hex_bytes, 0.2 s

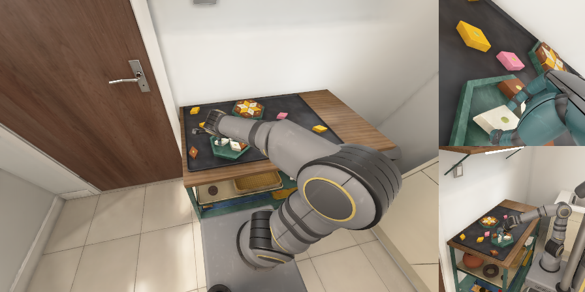R 10 482 432, 0 100 0, 28 0 96, 18, tips 13 18 104, 13 59 105, 6 38 56. Base. Camera 528, 0 77 64, 100 0 0

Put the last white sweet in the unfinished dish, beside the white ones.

7F9808834800800800F6B800800800800800800800800800800800800
